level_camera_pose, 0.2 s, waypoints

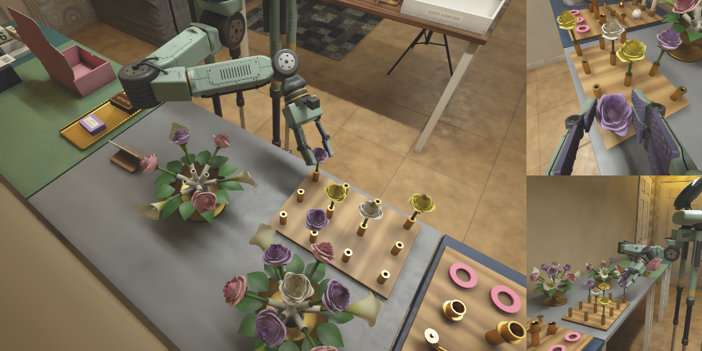R 129 614 544, 36 64 -68, -88 0 -47, 46. Base. Camera 737, -2 79 61, 100 3 0
R532654386536564432412500453046 B500500500

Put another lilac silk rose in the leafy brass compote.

R532651386536564432412500453043
